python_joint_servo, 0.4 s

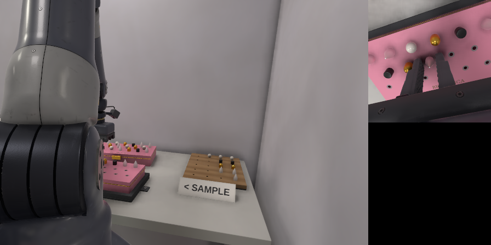R joints -49 27 107 0 46 25, 298 271 923, 1 0 -100, 40 -92 0, 21. Torso joints 507. Base. Camera -51 -260 1174, 83 52 -19, 54 -84 6
arm.servo_j([-0.851, 0.466, 1.871, -0.001, 0.797, 0.442])
arm.gripper.move(0.021)
torso.move(0.507)
base.move(0.000, 0.000, 0.000)

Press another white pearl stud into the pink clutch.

arm.servo_j([-0.846, 0.425, 1.853, -0.002, 0.856, 0.438])
